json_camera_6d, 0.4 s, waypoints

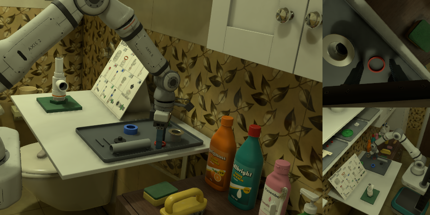R -3 119 1258, -10 94 31, -16 30 -94, 59. Base. Camera 525, 9 -94 -31
{"arm": {"position": [-0.003, 0.119, 1.258], "rotation": [0.982, 0.142, -0.121, -0.159, 0.296, -0.942], "gripper": 0.059}, "base": [0.000, 0.000, 0.000]}

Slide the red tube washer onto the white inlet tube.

{"arm": {"position": [-0.003, 0.119, 1.258], "rotation": [0.982, 0.142, -0.121, -0.159, 0.296, -0.942], "gripper": 0.031}, "base": [0.000, 0.000, 0.000]}
